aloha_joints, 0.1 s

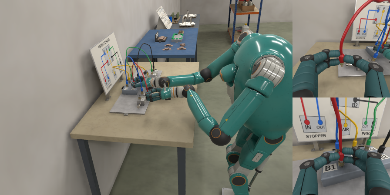R joints 53 11 -25 65 -45 -50 158, 745 -161 931, 96 -26 -14, -25 -96 8, 5, tips 0 -12 129, 12 9 131, -12 11 131. L joints 40 31 -39 115 -22 -63 151, 589 106 986, 98 -8 -15, -8 -100 0, 6, tips 0 13 129, 12 -10 130, -12 -10 131. Torso joints 473. Base. Camera 294 1250 1604, 22 -85 -48, -97 -21 -8
[0.693, 0.540, -0.675, 2.003, -0.387, -1.103, 2.631, 0.04, 0.000, 0.013, 0.129, 0.012, -0.010, 0.130, -0.012, -0.010, 0.131, 0.923, 0.197, -0.432, 1.136, -0.783, -0.869, 2.763, 0.04, 0.000, -0.012, 0.129, 0.012, 0.009, 0.131, -0.012, 0.011, 0.131, 0.473, 0.000, 0.000, 0.000]

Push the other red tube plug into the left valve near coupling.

[0.708, 0.542, -0.668, 2.009, -0.380, -1.109, 2.624, 0.00, 0.000, -0.003, 0.118, 0.012, 0.003, 0.122, -0.012, 0.005, 0.122, 0.919, 0.198, -0.434, 1.135, -0.783, -0.866, 2.769, 0.00, 0.000, 0.009, 0.113, 0.012, -0.011, 0.118, -0.012, -0.009, 0.118, 0.471, 0.000, 0.000, 0.000]
